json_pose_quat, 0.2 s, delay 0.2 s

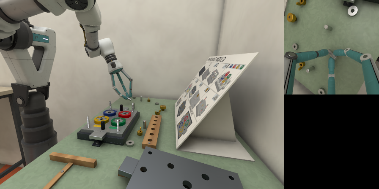R 478 131 868, 44 -7 -89, -88 16 -45, 13, tips 0 -15 200, 10 6 201, -10 6 201. Base. Camera 700 -579 1066, -19 95 -24, 98 20 2
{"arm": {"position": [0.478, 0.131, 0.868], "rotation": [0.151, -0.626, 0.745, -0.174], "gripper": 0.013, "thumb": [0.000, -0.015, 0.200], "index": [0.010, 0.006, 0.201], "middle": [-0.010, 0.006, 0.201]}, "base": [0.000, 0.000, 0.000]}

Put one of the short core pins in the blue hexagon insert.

{"arm": {"position": [0.476, 0.131, 0.868], "rotation": [0.074, -0.639, 0.762, -0.076], "gripper": 0.000, "index": [0.000, 0.003, 0.198], "middle": [-0.001, 0.005, 0.198]}}
